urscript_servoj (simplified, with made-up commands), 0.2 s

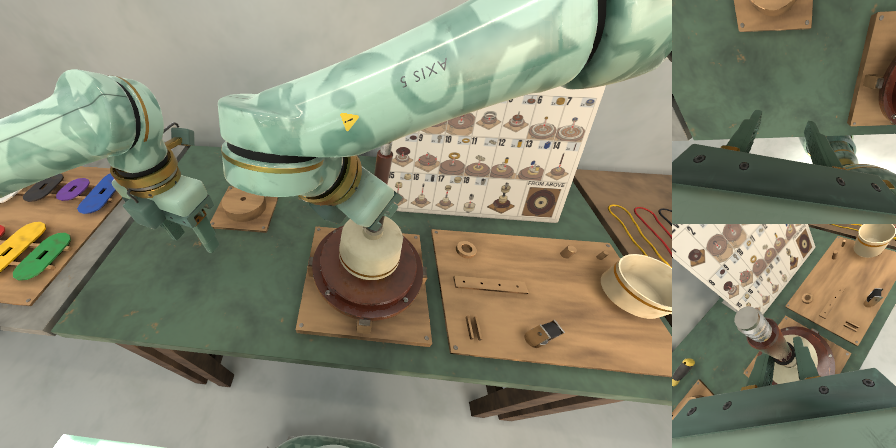R joints 125 -3 -106 106 -138 130 100, 440 -26 219, 48 -47 -74, -71 -71 0, 27. L joints 79 61 -65 125 131 -127 -89, 407 265 139, 0 0 -100, -27 -96 1, 60. Torso joints 289. Base. Head 6 50. Camera 163 8 494, 64 6 -77, 10 -100 0
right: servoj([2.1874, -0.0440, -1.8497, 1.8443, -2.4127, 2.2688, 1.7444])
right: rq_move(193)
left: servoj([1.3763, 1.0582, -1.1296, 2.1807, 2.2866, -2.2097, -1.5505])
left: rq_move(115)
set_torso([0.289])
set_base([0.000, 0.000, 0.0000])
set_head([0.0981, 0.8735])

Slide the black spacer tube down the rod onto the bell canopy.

right: servoj([2.1656, -0.0471, -1.8598, 1.8474, -2.4248, 2.2588, 1.7638])
right: rq_move(255)
left: servoj([1.3764, 1.0576, -1.1296, 2.1784, 2.2866, -2.2101, -1.5519])
set_base([0.000, 0.000, 0.0001])
set_head([0.0998, 0.8739])
